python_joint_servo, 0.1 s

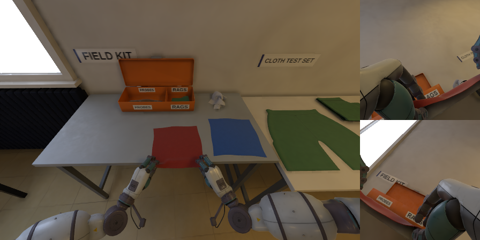R joints 66 58 -110 123 -83 -69 125, 499 -101 829, 79 38 -48, 43 22 88, 14, tips 22 42 152, 30 75 154, 6 77 154. L joints 28 59 -66 122 -94 -51 127, 496 125 827, 80 -37 -47, -43 19 -88, 9, tips 22 -45 151, 30 -73 153, 6 -76 153. Torso joints 481. Base. Head 0 45. Camera 196 0 1447, 71 0 -71, 0 -100 0
right.servo_j([1.153, 1.016, -1.920, 2.141, -1.455, -1.197, 2.181])
right.gripper.move(0.014)
right.move_thumb(0.022, 0.042, 0.152)
right.move_index(0.030, 0.075, 0.154)
right.move_middle(0.006, 0.077, 0.154)
left.servo_j([0.495, 1.038, -1.157, 2.135, -1.639, -0.890, 2.216])
left.gripper.move(0.009)
left.move_thumb(0.022, -0.045, 0.151)
left.move_index(0.030, -0.073, 0.153)
left.move_middle(0.006, -0.076, 0.153)
torso.move(0.481)
base.move(0.000, 0.000, 0.000)
head.move(0.001, 0.786)

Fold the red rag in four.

right.gripper.move(0.018)
right.move_thumb(0.021, 0.039, 0.153)
right.move_index(0.030, 0.077, 0.155)
left.gripper.move(0.018)
left.move_thumb(0.021, -0.039, 0.153)
left.move_index(0.030, -0.077, 0.154)
left.move_middle(0.006, -0.077, 0.154)
